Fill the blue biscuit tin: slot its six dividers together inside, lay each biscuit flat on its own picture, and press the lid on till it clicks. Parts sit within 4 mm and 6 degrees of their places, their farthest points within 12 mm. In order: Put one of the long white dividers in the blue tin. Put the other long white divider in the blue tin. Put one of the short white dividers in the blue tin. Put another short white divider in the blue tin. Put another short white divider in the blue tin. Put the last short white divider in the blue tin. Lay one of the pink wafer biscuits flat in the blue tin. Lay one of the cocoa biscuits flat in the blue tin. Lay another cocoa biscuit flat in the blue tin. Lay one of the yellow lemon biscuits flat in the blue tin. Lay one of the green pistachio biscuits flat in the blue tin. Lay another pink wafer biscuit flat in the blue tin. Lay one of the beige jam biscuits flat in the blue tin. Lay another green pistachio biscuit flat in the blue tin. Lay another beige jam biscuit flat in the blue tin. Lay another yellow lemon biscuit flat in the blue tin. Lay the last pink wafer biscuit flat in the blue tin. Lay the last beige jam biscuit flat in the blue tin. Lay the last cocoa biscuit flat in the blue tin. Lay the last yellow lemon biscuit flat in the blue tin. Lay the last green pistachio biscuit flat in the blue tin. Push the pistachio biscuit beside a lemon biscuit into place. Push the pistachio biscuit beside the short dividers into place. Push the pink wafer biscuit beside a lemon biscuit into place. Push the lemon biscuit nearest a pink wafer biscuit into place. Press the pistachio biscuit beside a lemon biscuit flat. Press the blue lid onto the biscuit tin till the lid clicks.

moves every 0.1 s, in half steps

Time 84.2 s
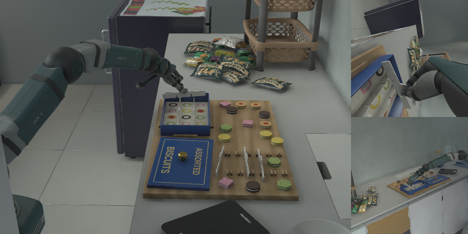C526 R503673658559580511500487599000t515541625i516555626m506545564e426611553

R513518499
R504508500501500498500
hold
hold
R503500499499502502500
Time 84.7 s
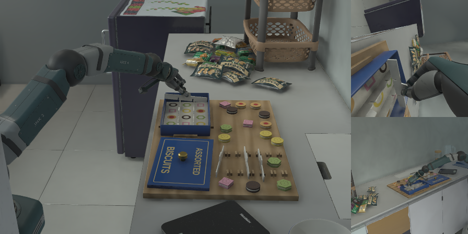C526 R505676658561579511500486599000t515541625i516555626m506545564e427613553

R507502498499502504500
R507502498499502504500
R506502500499502504500
R502502501500502504500
R497504501
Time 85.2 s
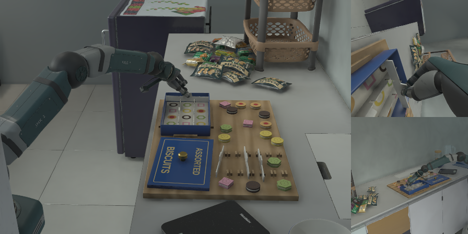C526 R506677658558581509502487599000t515541625i516555626m506545564e428615554

hold
hold
hold
R501502498499500502500
R501506498499502504500
R500508500
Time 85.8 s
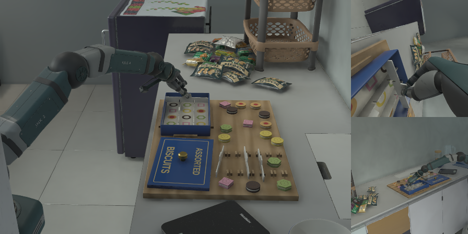C526 R506677658557582508503488599000t515541625i516555626m506545564e428615554

R500508500
R500508500
R502510501
R502512501
R500510500
